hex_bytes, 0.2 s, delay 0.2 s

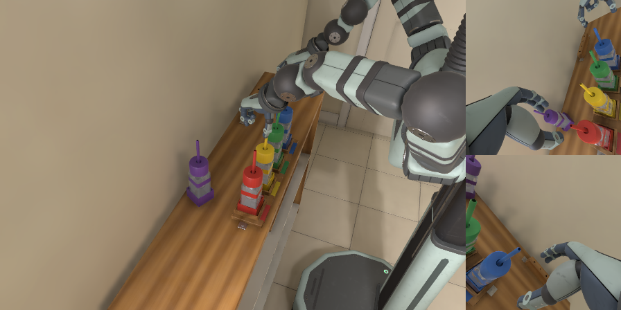R 201 639 1032, -1 100 1, -93 -1 37, 70, tips 12 -2 105, 20 80 105, 5 80 105, -8 34 55. L 69 565 708, 0 100 0, 62 0 -78, 46, tips 12 -10 104, 20 -68 105, 6 -68 105, -8 -34 55. Base. Camera 875, 1 68 73, 100 -2 0

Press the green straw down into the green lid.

8088047568008008001F98008008008008008008008008008008008008028047FE8008008006E0800800800800800800800800800800800800800800800
